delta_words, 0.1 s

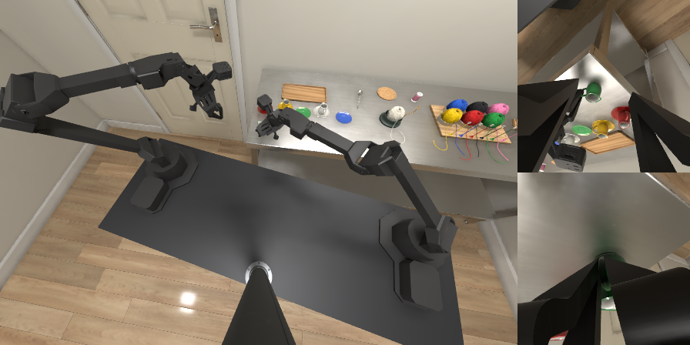R 31 631 520, -30 86 40, -80 0 -59, 4. L -144 468 466, 30 94 15, -45 0 89, 42. Camera 665, 0 90 43, 100 0 0

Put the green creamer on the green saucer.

R right 1 up 1 tipaway 0 close 4 L right 0
